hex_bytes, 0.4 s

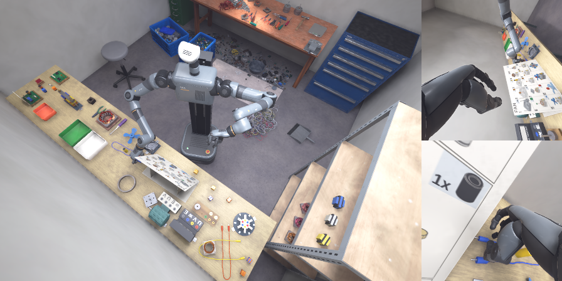R -532 1470 533, -7 100 1, -75 -4 -66, 14, tips 17 25 108, 26 67 109, 6 44 75, -13 40 66. L 32 1038 466, -37 76 -53, 92 21 -34, 5, tips 24 -32 124, 25 -68 125, 6 -40 65, -13 -37 59. Base. Camera 1517, 2 90 43, 100 -2 0

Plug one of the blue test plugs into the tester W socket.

8318199687F97E281BDAF800800800800800800800800800800800800800800800800800800F41800800800800800800800800800800800800800800800
